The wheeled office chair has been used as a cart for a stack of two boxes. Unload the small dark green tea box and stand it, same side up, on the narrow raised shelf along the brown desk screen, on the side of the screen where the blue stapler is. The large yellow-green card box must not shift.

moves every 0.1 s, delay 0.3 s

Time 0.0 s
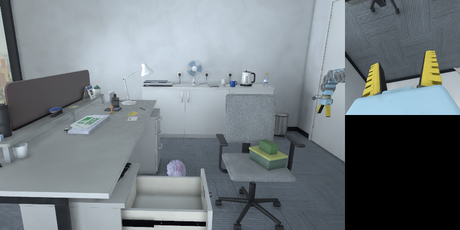C514 R793611704500600500502500600092e780528651

hold
B502500498
B507500494
B513500487
B520500481
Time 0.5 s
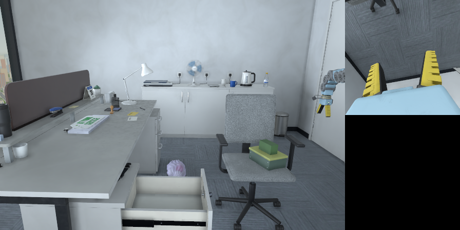C514 R793610704500600500503500600092e780528651

B527500475
B534501469
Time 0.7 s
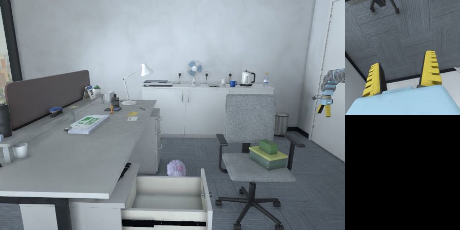C514 R793610704500600500504500600092e780528651

B539502464
B545503459
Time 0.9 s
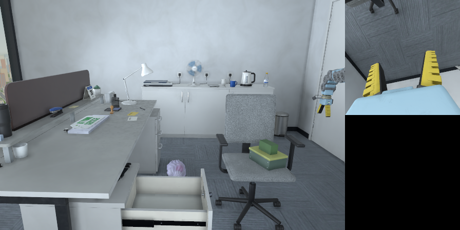C514 R793610705500600500508500600092e778528652

B550505454
B555507450
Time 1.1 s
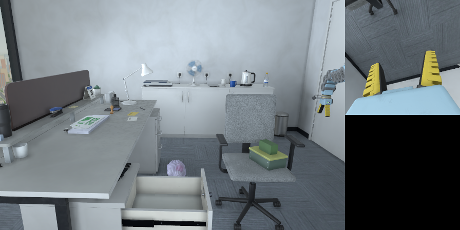C514 R794610705500600500515500599092e775528654

B560510446
B563514443
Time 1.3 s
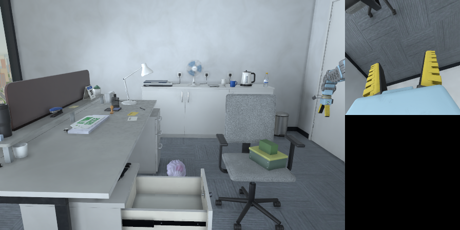C514 R794610705500600500520500598092e772528655

B564517442
B565520441
